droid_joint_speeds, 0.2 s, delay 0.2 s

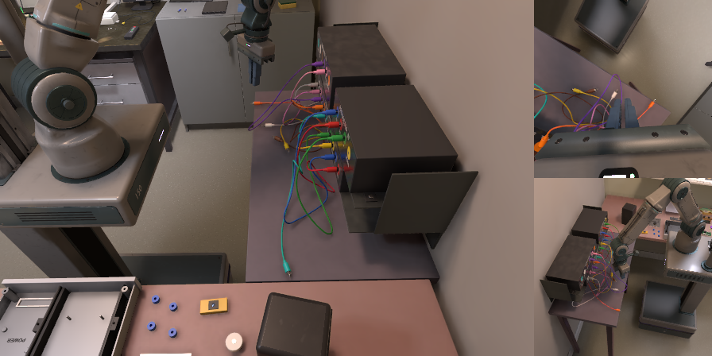R joints -46 33 -5 106 9 46 -4, 408 332 965, -11 -1 -99, -62 78 6, 6. Torso joints 580. Base. Camera 476 -540 1427, -4 71 -70, 100 1 -4

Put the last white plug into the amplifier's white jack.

[-0.07, 0.53, -0.14, -0.08, 0.52, -0.30, 0.49, 0.93, 0.002, 0.000, 0.000, 0.00]
